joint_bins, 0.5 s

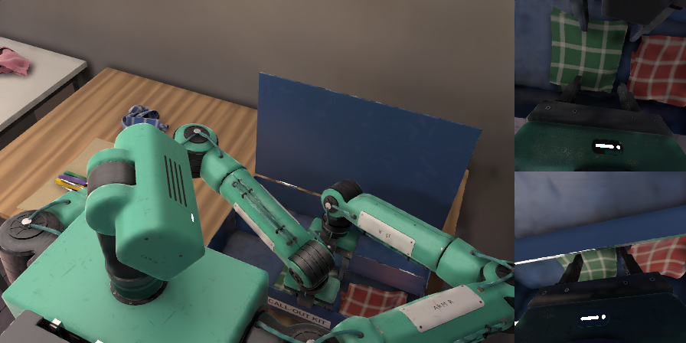R joints 81 43 -94 112 -88 88 68, 475 -171 42, -23 0 -97, 1 -100 0, 70. L joints 84 -9 -101 105 69 -88 116, 379 -173 44, 24 0 -97, 1 -100 0, 70. Torso joints 590. Base. Camera -234 -321 1041, 65 31 -69, 43 -90 1

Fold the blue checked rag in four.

138 129 136 132 140 138 131 162 137 129 141 134 139 118 128 162 128 128 128 128
